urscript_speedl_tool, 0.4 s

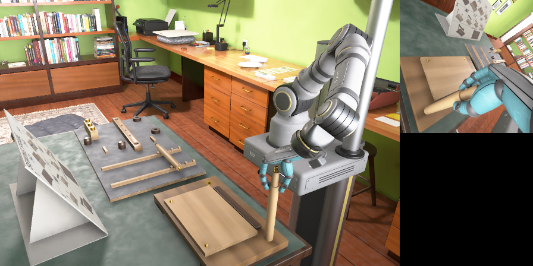R 173 432 643, 0 100 0, -85 0 53, 20, tips 12 22 105, 19 55 106, 5 53 106. Base. Camera 620, 0 42 91, 100 0 0

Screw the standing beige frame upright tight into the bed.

speedl(in_tool([-0.002, 0.000, 0.000, 0.01, 0.00, -2.02]), a=5)
rq_move(166)
set_thumb([0.001, -0.005, 0.000])
set_index([0.000, 0.008, 0.000])
set_middle([0.000, 0.013, 0.000])
set_base([0.000, 0.000, 0.000])
